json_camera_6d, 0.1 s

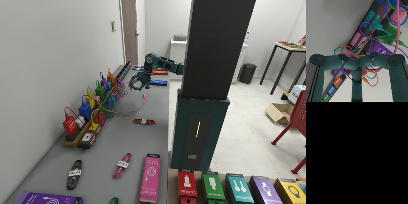R -155 -105 1089, -80 49 34, -59 -70 -40, 1, tips 0 -6 134, 9 5 137, -9 5 137. Base. Camera 580, 1 -85 -53
{"arm": {"position": [-0.155, -0.105, 1.089], "rotation": [-0.040, 0.527, -0.849, -0.593, -0.697, -0.404], "gripper": 0.001, "thumb": [0.000, -0.006, 0.134], "index": [0.009, 0.005, 0.137], "middle": [-0.009, 0.005, 0.137]}, "base": [0.000, 0.000, 0.000]}

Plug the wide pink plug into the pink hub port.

{"arm": {"position": [-0.216, -0.095, 1.090], "rotation": [-0.074, 0.509, -0.858, -0.539, -0.744, -0.395], "gripper": 0.000, "thumb": [0.000, 0.002, 0.128], "index": [-0.006, -0.004, 0.123], "middle": [0.006, -0.004, 0.123]}, "base": [0.000, 0.000, 0.000]}
